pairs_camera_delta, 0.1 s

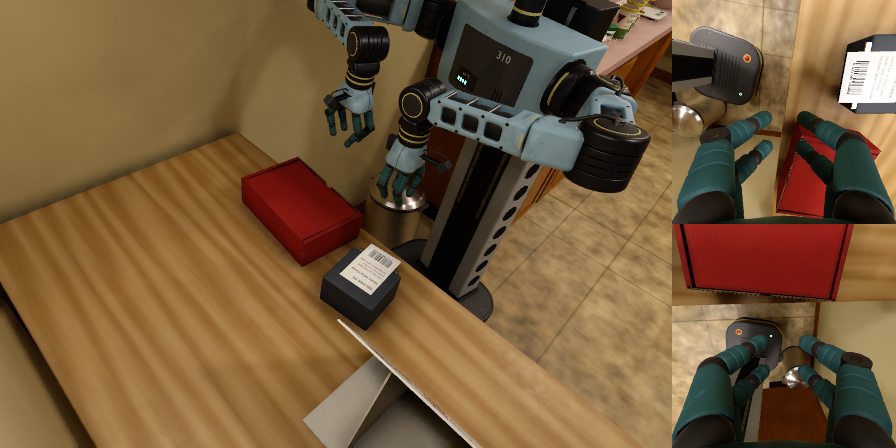R 24 -212 1041, -18 65 74, -68 -62 39, 31, tips 19 -24 131, 19 23 131, -19 24 131, -19 -24 131. L 133 -68 956, -11 71 70, -62 50 -60, 26, tips 19 21 131, 19 -20 131, -19 -21 131, -19 21 131. Base. Camera 1541, 11 -71 -70

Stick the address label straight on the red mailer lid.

R: position x=-31 y=+8 z=-10 rotation rx=-0.2 ry=+1.5 rz=-0.1 grip=+1 thumb thumb_x=+0 thumb_y=+0 thumb_z=+0 index index_x=+0 index_y=+0 index_z=+0 middle middle_x=+0 middle_y=+0 middle_z=+0 ring ring_x=+0 ring_y=+0 ring_z=+0 | L: position x=+0 y=+0 z=+0 rotation rx=+0.0 ry=+0.0 rz=+0.0 grip=+1 thumb thumb_x=+0 thumb_y=+0 thumb_z=+0 index index_x=+0 index_y=+0 index_z=+0 middle middle_x=+0 middle_y=+0 middle_z=+0 ring ring_x=+0 ring_y=+0 ring_z=+0 | base forward=+0 left=+0 turn_left=+0.0
